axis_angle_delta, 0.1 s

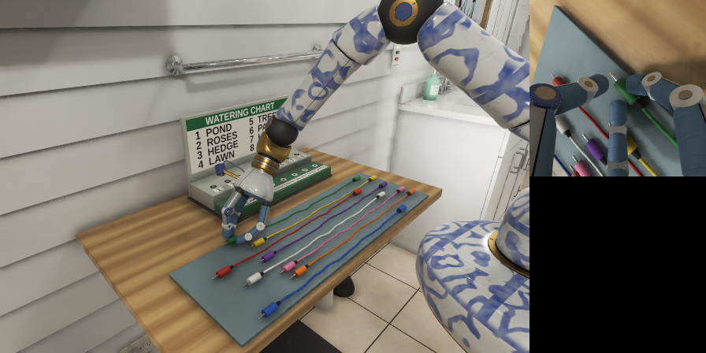R 488 354 33, -12 60 -79, 14 -78 -62, 19, tips 0 -18 146, 15 9 147, -15 9 146. Base. Camera -53 631 446, 76 -50 -42, -56 -83 -1

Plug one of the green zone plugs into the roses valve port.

position: 0.0 0.0 0.0; rotation: -0.53 0.85 -0.02 0.1; gripper: 2.1; thumb: 0.0 0.0 0.0; index: 0.1 0.0 0.0; middle: -0.1 0.0 0.0
base: 0.0 0.0 0.0
